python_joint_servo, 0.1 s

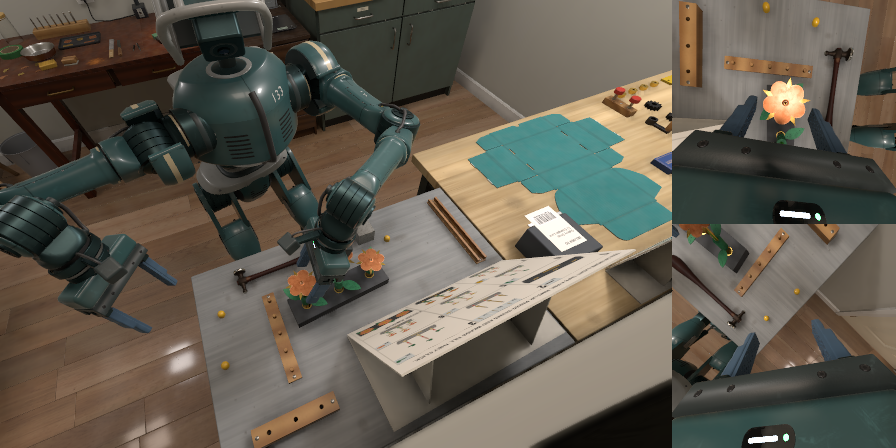R joints 147 86 -120 116 -72 92 -8, 378 -360 192, 27 23 -94, 65 -76 0, 74. L joints 90 1 -74 66 -79 87 -46, 476 -122 133, -14 -39 -91, -93 37 -2, 72. Torso joints 287. Base. Camera 749 -252 694, -49 36 -79, 62 78 -2
right.servo_j([2.559, 1.509, -2.091, 2.029, -1.251, 1.604, -0.133])
right.gripper.move(0.074)
left.servo_j([1.577, 0.010, -1.296, 1.145, -1.382, 1.515, -0.804])
left.gripper.move(0.072)
torso.move(0.287)
base.move(0.000, 0.000, 0.000)

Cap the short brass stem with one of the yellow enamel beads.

left.servo_j([1.619, 0.020, -1.268, 1.124, -1.349, 1.567, -0.830])
left.gripper.move(0.038)
